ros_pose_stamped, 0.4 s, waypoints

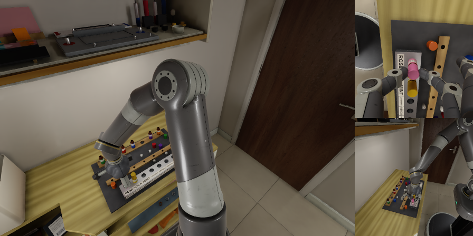R 497 100 103, 5 1 -100, 100 7 5, 18, tips 0 -23 176, 30 95 176, 0 18 178, -30 94 177. Base. Camera 11 109 841, 64 -42 -64, -56 -83 0
pose: {position: {x: 0.4967, y: 0.1002, z: 0.1032}, orientation: {x: 0.682, y: 0.731, z: 0.020, w: 0.016}}
gripper: {position: 0.0183}
thumb: {thumb_x: 0.0000, thumb_y: -0.0231, thumb_z: 0.1756}
index: {index_x: 0.0303, index_y: 0.0949, index_z: 0.1764}
middle: {middle_x: 0.0000, middle_y: 0.0185, middle_z: 0.1779}
ring: {ring_x: -0.0303, ring_y: 0.0945, ring_z: 0.1766}
base: {forward: 0.0000, left: 0.0000, turn_left: 0.000}

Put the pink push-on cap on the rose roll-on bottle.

pose: {position: {x: 0.4967, y: 0.1003, z: 0.1079}, orientation: {x: 0.682, y: 0.731, z: 0.015, w: 0.012}}
gripper: {position: 0.0251}
thumb: {thumb_x: 0.0000, thumb_y: -0.0269, thumb_z: 0.1757}
index: {index_x: 0.0303, index_y: 0.0948, index_z: 0.1765}
middle: {middle_x: 0.0000, middle_y: 0.0225, middle_z: 0.1784}
ring: {ring_x: -0.0303, ring_y: 0.0949, ring_z: 0.1763}
base: {forward: 0.0011, left: 0.0000, turn_left: -0.001}
